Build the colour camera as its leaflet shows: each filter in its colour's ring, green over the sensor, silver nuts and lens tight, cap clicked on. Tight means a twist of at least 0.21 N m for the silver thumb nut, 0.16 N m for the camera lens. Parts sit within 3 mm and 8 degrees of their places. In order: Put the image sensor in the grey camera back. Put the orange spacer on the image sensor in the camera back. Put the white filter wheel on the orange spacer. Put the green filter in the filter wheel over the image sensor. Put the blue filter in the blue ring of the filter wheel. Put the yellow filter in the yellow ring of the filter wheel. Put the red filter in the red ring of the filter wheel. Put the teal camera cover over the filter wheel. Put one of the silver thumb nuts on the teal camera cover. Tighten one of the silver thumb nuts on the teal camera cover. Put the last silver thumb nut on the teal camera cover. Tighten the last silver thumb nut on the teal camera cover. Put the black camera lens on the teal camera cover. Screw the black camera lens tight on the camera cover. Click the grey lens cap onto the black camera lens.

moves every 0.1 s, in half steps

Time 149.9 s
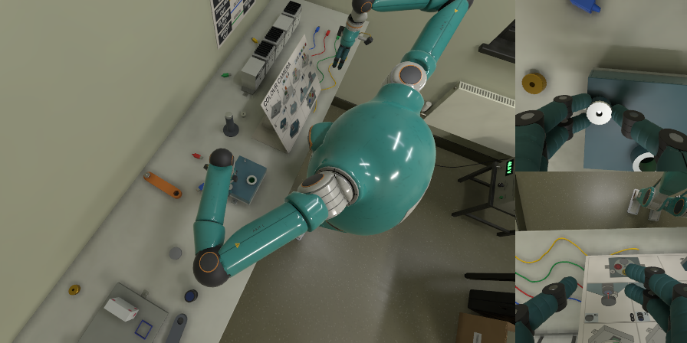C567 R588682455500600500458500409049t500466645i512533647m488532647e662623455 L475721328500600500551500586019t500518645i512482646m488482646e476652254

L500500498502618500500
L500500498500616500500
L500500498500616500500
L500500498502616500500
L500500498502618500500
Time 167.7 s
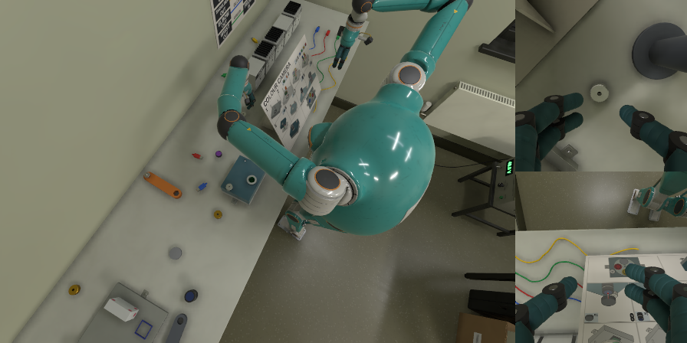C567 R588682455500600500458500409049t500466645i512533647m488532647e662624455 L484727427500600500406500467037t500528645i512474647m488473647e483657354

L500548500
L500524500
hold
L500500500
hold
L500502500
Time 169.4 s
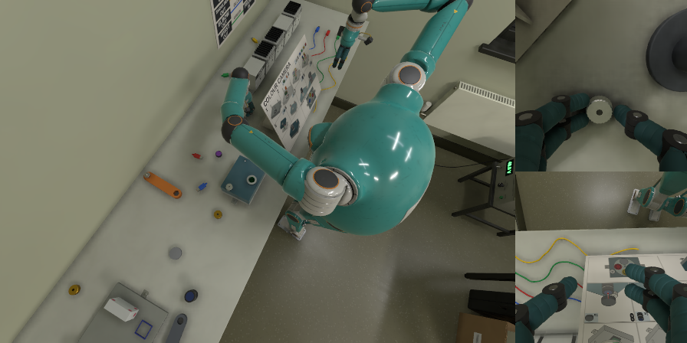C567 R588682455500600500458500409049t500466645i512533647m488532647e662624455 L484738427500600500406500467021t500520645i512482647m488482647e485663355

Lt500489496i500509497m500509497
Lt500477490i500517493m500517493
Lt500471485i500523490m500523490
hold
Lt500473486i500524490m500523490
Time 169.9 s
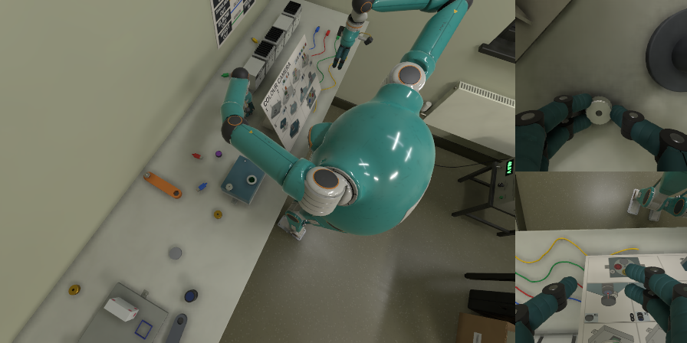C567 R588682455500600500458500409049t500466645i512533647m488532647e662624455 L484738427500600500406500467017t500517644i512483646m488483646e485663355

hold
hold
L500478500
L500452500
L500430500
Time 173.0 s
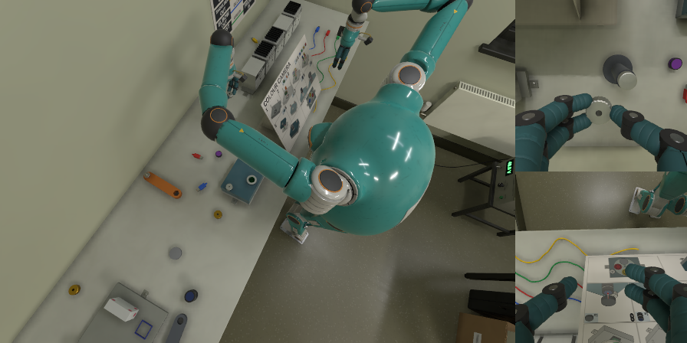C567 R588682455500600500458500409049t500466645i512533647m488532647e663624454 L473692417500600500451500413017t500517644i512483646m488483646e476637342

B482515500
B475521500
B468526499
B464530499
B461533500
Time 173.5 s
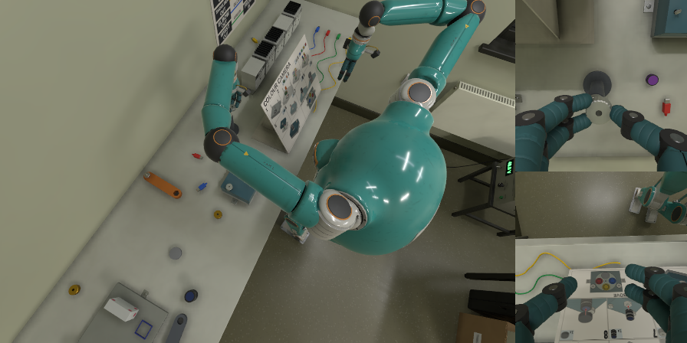C567 R592682436500600500458500409049t500466645i512533647m488532647e666624435 L477692398500600500451500413017t500517644i512483646m488483646e479637324

Lt500474487i500525489 B459534500
B459534499
B460533499
B463531500
B467528500
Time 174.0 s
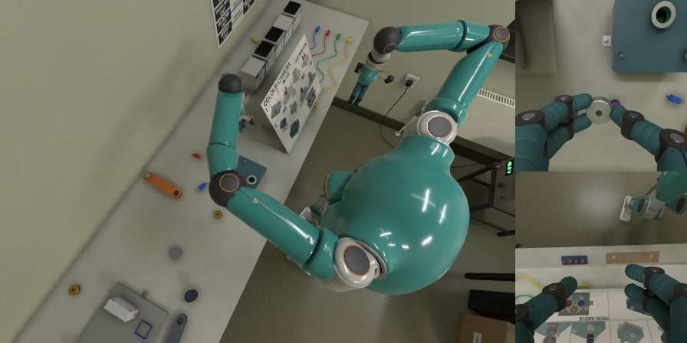C567 R598682407500600500458500409049t500466645i512533647m488532647e672624406 L482692369500600500451500413016t500517644i512483646m488483646e485637295

B471524499
B477519499
B484513500
B492506500
hold
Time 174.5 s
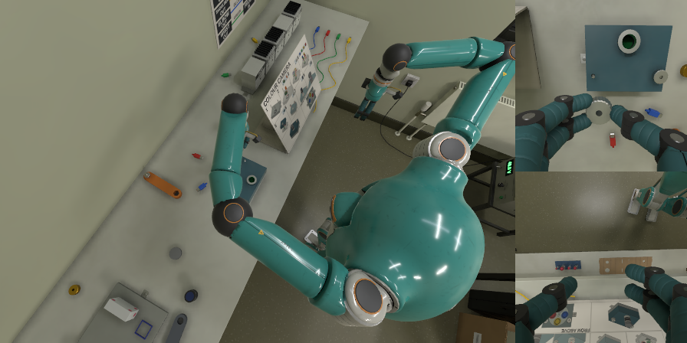C567 R601682392500600500457500410049t500466645i512533647m488532647e675624392 L485692355500600500451500413016t500517644i512483646m488483646e487637281

hold
hold
hold
hold
hold
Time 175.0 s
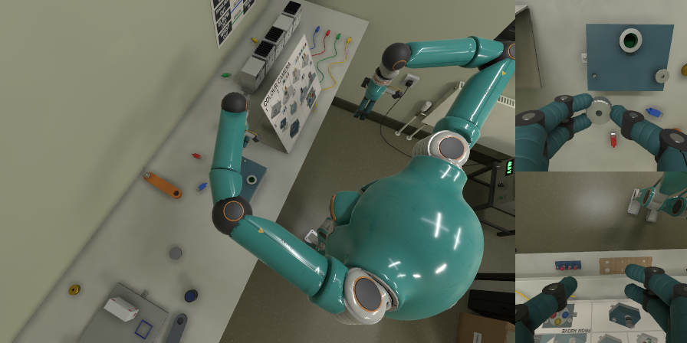C567 R600682393500600500457500410049t500466645i512533647m488532647e675624392 L485692356500600500451500413016t500517644i512483646m488483646e487637282

hold
L505550505500496500500
L509594511500492500500
L509592511500492500500
L505560509
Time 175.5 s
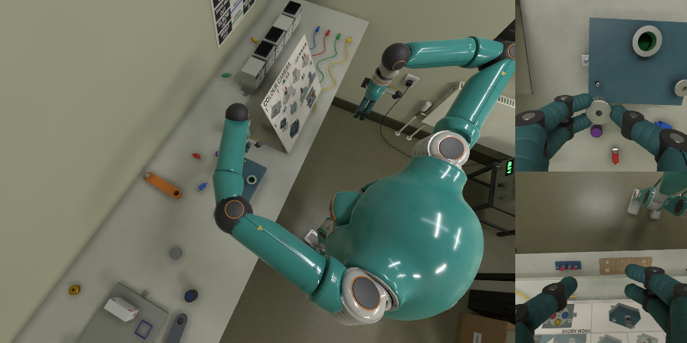C567 R600682393500600500457500410049t500466645i512533647m488532647e675624392 L486707358500600500455500411016t500517644i512483646m488483646e488644283

L502532504500498500500
L502512500
hold
hold
L506510497
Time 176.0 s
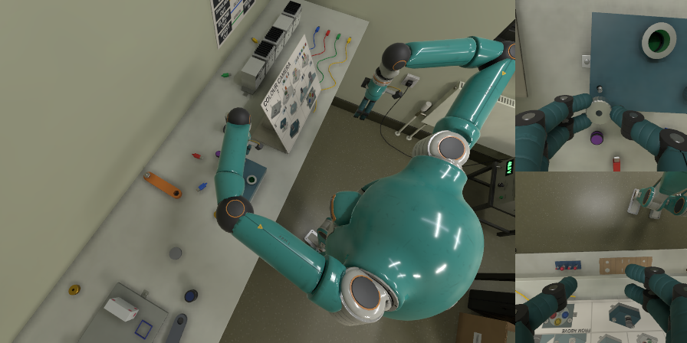C567 R600682393500600500457500410049t500466645i512533647m488532647e675624392 L487711358500600500456500410016t500517644i512483646m488483646e488647284

L511520495
L511524495
L508522497
L504518498
L502514500
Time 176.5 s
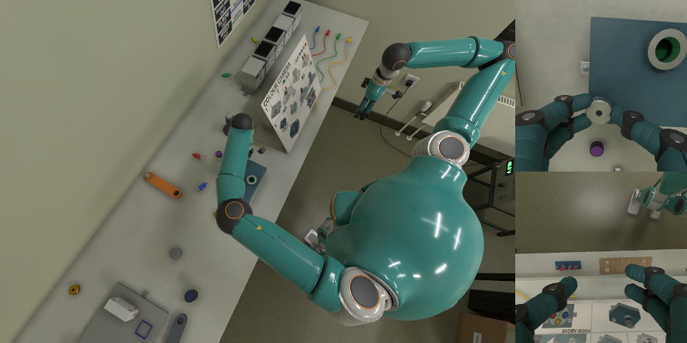C567 R600682393500600500457500410049t500466645i512533647m488532647e675624392 L489717357500600500456500410017t500517644i512483646m488483646e488649283

L500510500
L500508500
L498506500
L500508500
L500508500
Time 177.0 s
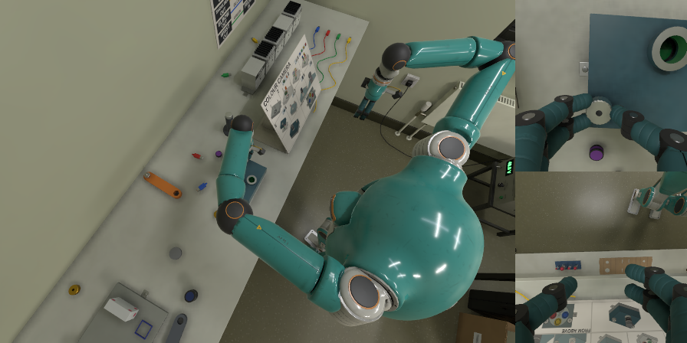C567 R600682393500600500457500410049t500466645i512533647m488532647e675624392 L489719357500600500456500410016t500517644i512483646m488483646e488651283

L500506500
hold
hold
L502500500
hold
L502500500500508500500t500475488i500522489m500520491
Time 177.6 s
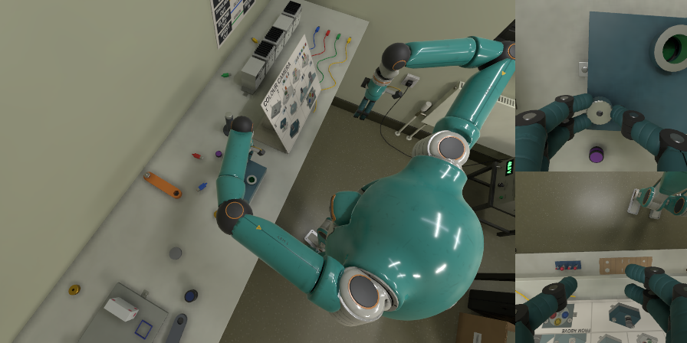C567 R600682393500600500457500410049t500466645i512533647m488532647e675624392 L489720357500600500456500410017t500518644i512484646m488484646e488651283

L500500500500548500500t500480492i500518492m500516494
L500500500500592500500t500484493i500516493m500513495
L500500500500612500500t500486495i500514495m500511496
L500500500500614500500t500487496i500512496m500510497
L500500500498614500500t500488496i500511496m500509497
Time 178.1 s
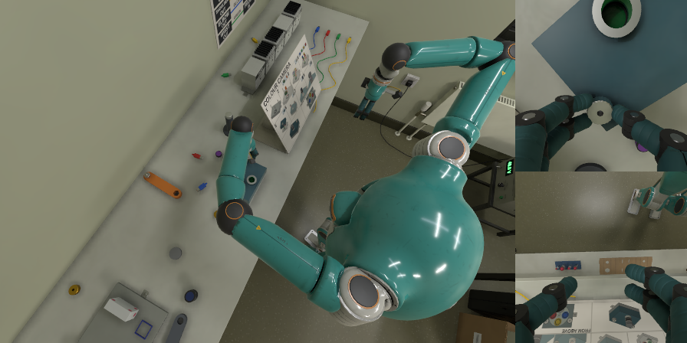C567 R600682393500600500457500410049t500466645i512533647m488532647e675624392 L489720357500600500405500469018t500519645i512484646m488484646e488652283

L500500500498616500500t500489496i500510496m500508498
L500500502500616500500t500490496
L500502502500614500500i500509497m500507498
L500500502500614500500t500490497
L500500502500616500500
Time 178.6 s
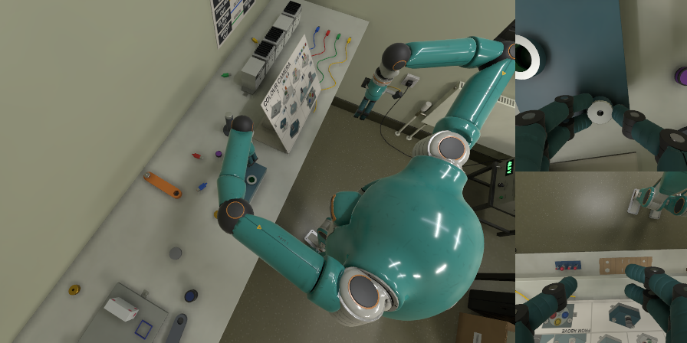C567 R600682393500600500457500410049t500466645i512533647m488532647e675624392 L489720357500600500429500571018t500519645i512483646m488484646e488652284

L500502502500616498500t500491497
L502502500500614498500
L502500500502614500500
L502502502502616500500m500506498
L502502502500616500500
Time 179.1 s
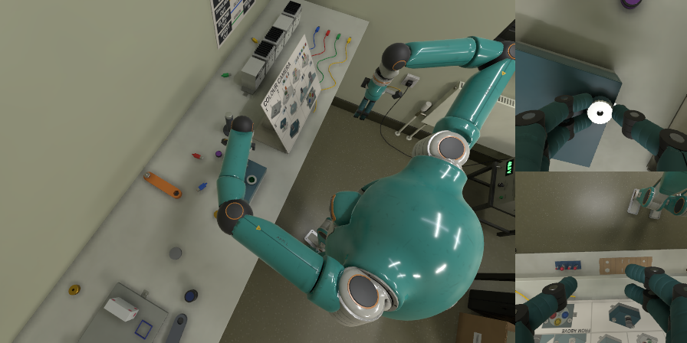C567 R600682393500600500457500410049t500466645i512533647m488532647e675624392 L489720357500600500531500595018t500519645i512483646m488483646e488653284

L502500500500614500500
L502500500500614500500
L502502500500614500500
L502502500500616500500
L502500500500616498500
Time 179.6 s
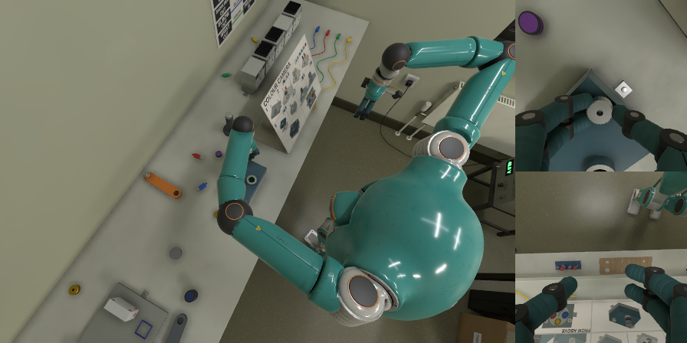C567 R600682393500600500457500410049t500466645i512533647m488532647e675624392 L489720357500600500599500516018t500519645i512483646m488483646e488653283

L502500498500616498500
L502502498500614500500
L502502498500614500500
L502500498500616500500t500493498i500507498m500505499
L500500498500616498500t500498499i500502499m500502499
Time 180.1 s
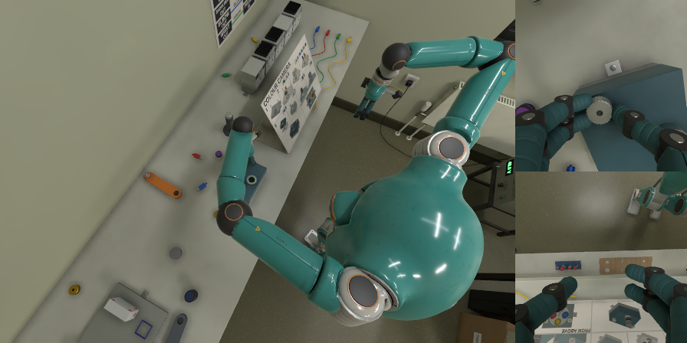C567 R600682393500600500457500410049t500466645i512533647m488532647e675624392 L489720357500600500559501419019t500519645i512483646m488483646e487653283

L500502500498606498500t500501500i500499500m500499500
L500502500500566500500t500502500i500498500m500498500
Lt500503500i500497500m500497500
L500500500500504500500t500503500i500497500m500497500
hold
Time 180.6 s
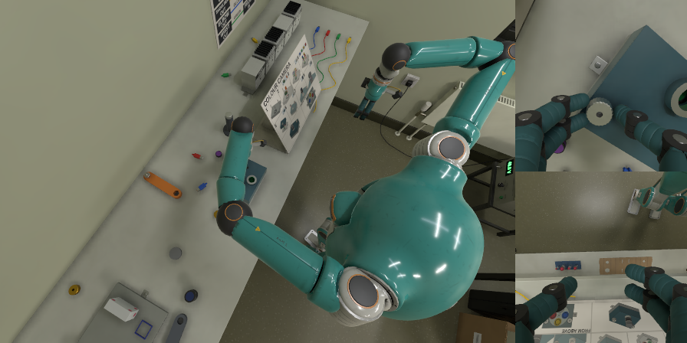C567 R600682393500600500457500410049t500466645i512533647m488532647e675624392 L489720357500600500511500401025t500522645i512479646m488479647e488653283

hold
L500496500500450500500i500499500m500498500
L502494500500400500500i500499500
L502496500500384500500t500501500
L500500500500384500500
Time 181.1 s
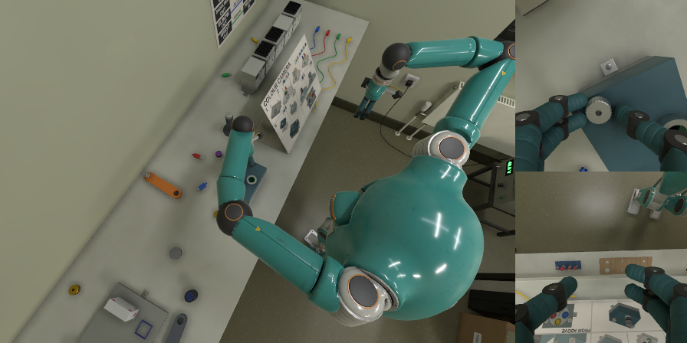C567 R600682393500600500457500410049t500466645i512533647m488532647e675624392 L490720357500600500565500424029t500523645i512478647m488477647e488653283

L500500502500382500500
L500500502500382500500
L500500502500384500500
L500500502500384500500
L500500502498382500500
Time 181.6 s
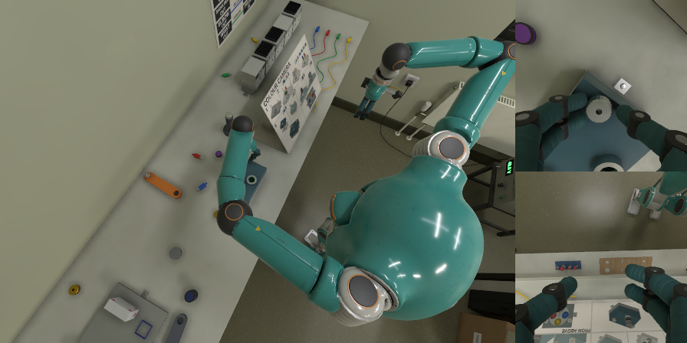C567 R600682393500600500457500410049t500466645i512533647m488532647e675624392 L490720357500600500597499525030t500524645i512478647m488477647e488653283

L500500502498384500500
L500500502500384502500e500492502
L498500500500384502500
L498500500500384500500
L498502500500382500500
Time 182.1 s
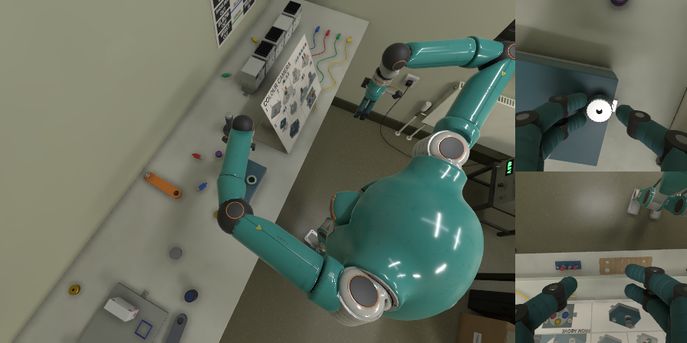C567 R600682393500600500457500410049t500466645i512533647m488532647e675624392 L489719358500600500520500598030t500524645i512478647m488477647e488652284

L498502500500382500500
L498500498500384500500
L498500498500384500500
L498500498498384500500
L500500498498382500500
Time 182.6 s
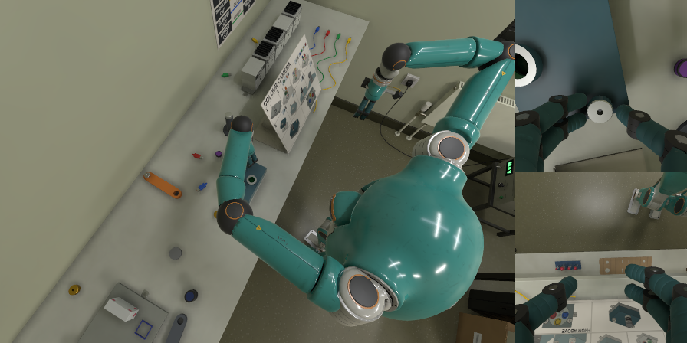C567 R600682393500600500457500410049t500466645i512533647m488532647e675624392 L489720357500600500421500561030t500524645i512478647m488477647e488652284

L500500500500382502500
L500500498500384502500
L500500498500384500500
L500500498500384500500
L500500498500384500500t500496500i500504500m500504500
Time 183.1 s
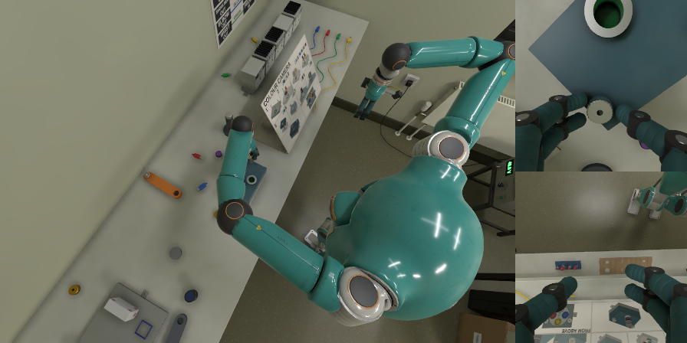C567 R600682393500600500457500410049t500466645i512533647m488532647e675624392 L489720357500600500410500455030t500524645i512478647m488477647e488652283

L502502500500382500500t500495500i500505500m500505500
L502502500500390500500i500505500m500505500
L502502500500432500500t500495500i500505500m500505500
Lt500499500i500501500m500501500
Lt500495498i500503498m500504498
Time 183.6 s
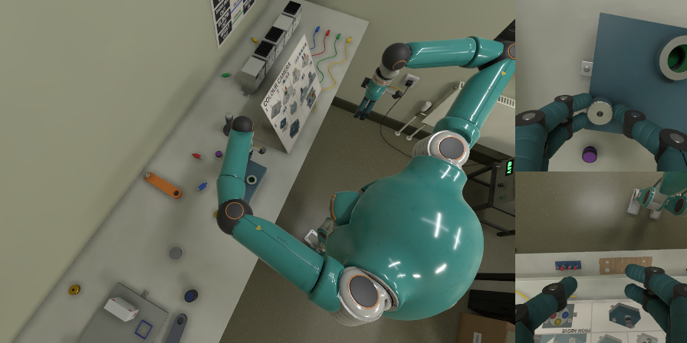C567 R600682393500600500457500410049t500466645i512533647m488532647e675624392 L489720357500600500465500406021t500520646i512482647m488481647e488652283

L498502500500500500500t500491496i500506497m500507497
L498502500500508500500t500489496i500507497m500508497
L498500500500550500500
L498500500500594500500i500507498m500508498
L498500502500612500500
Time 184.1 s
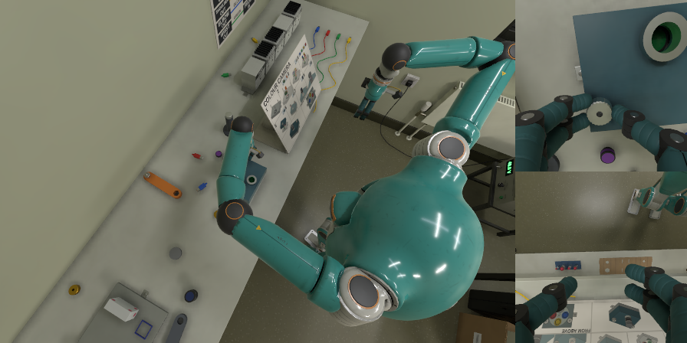C567 R600682393500600500457500410049t500466645i512533647m488532647e675624392 L489720357500600500433500425019t500519645i512483646m488482646e488652283

L498500502500616500500
L500500502500616500500
L500500502500618500500
L500500504500618498500
L500500504500616498500
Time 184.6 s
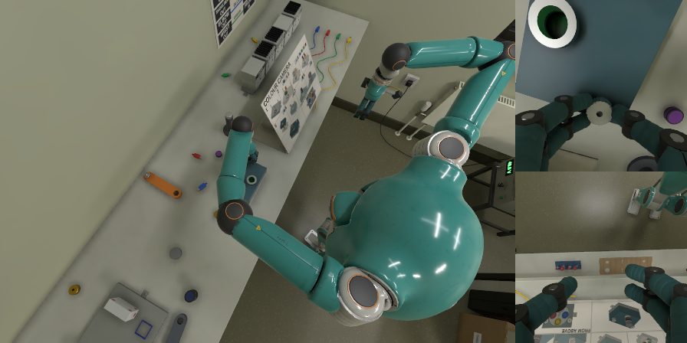C567 R600682393500600500457500410049t500466645i512533647m488532647e675624392 L489720357500600500404500527019t500519645i512483646m488482646e488652284

L502500504500618500500
L502500502500618500500
L504500502500616500500
L504500502500616500500
L504500502500618500500
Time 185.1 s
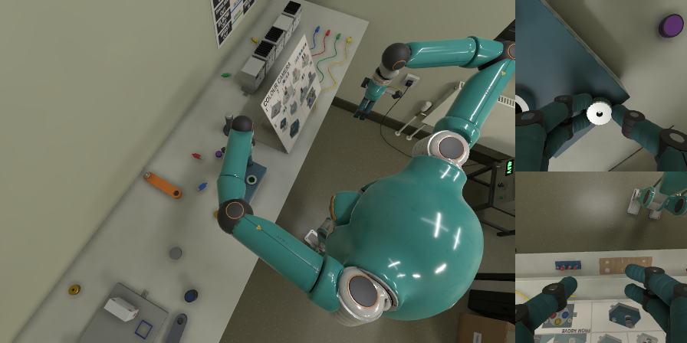C567 R600682393500600500457500410049t500466645i512533647m488532647e675624392 L489720358500600500481500598019t500519645i512483646m488482647e488653284

L504500500500618498500
L504500500500618498500
L504500500500618498500
L504500498500616500500
L504500498500616500500
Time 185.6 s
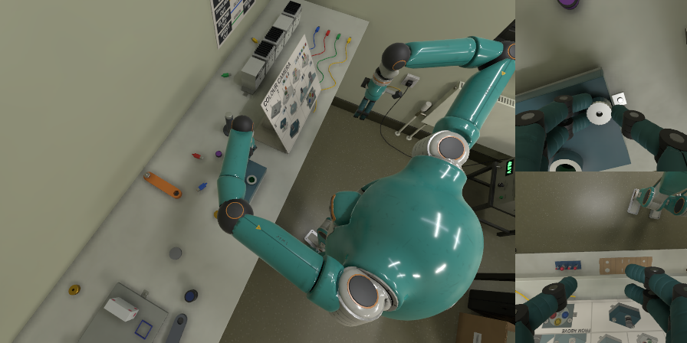C567 R600682393500600500457500410049t500466645i512533647m488532647e675624392 L489720358500600500580500559019t500518645i512483646m488482647e488653284

L504500498500618498500
L502500498500618498500
L502500496500616500500
L502500496500616500500
L500500496500618498500
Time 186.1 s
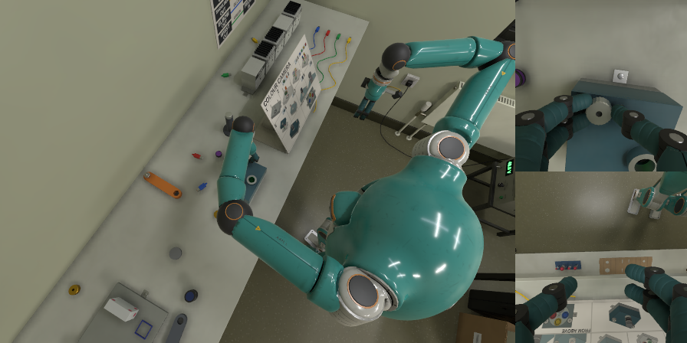C567 R600682393500600500457500410049t500466645i512533647m488532647e675624392 L490720357500600500589500454019t500518645i512483646m488482647e488653283

L500500498500618498500t500493498i500506499m500507498
L498500498500616500500t500498499i500502499m500502499
L498500498500608500500t500501500i500499500m500499500
L498500498500568500500t500502500i500498500m500498500
Lt500503500i500497500m500497500
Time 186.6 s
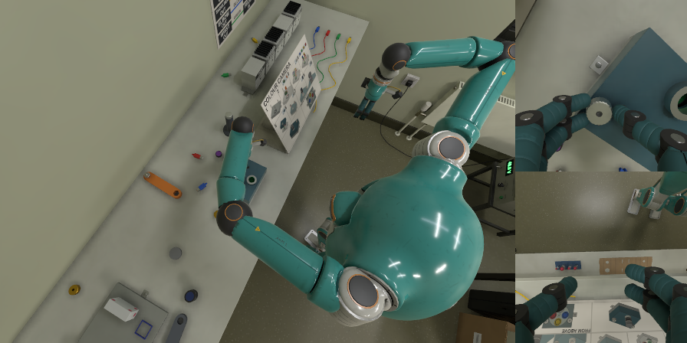C567 R600682393500600500457500410049t500466645i512533647m488532647e675624392 L489720357500600500513500401022t500520645i512481646m488480647e487653283

L500500500t500503500i500497500m500497500
L500500500500500500500
Lm500498500
L500500500500492500500t500501500i500499500
L500498500500450500500
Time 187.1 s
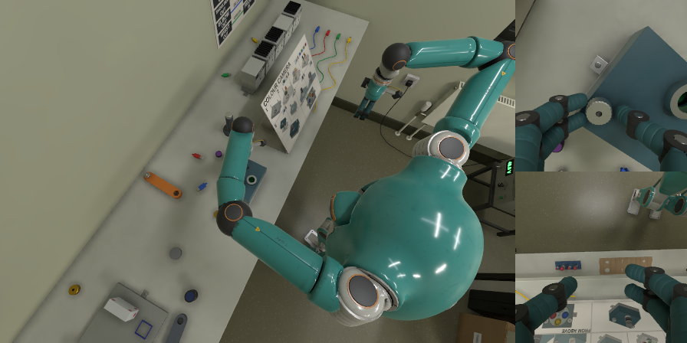C567 R600682393500600500457500410049t500466645i512533647m488532647e675624392 L489720357500600500519500402028t500523645i512478647m488477647e487653283

L502496502500406500500t500501500i500499500
L502496502500386500500
L500498502500384500500
L500500502500384500500
L502500502500382500500e502492504
